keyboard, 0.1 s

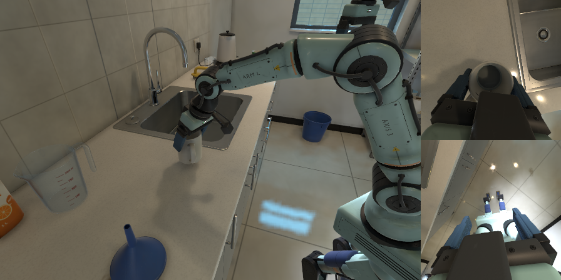R 440 155 756, 0 100 0, 90 0 43, 94. L -68 384 580, -32 91 27, 64 0 77, 83. Camera 481, 0 55 83, 100 0 0

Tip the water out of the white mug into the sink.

L> d17 r2 w17 e4 x15
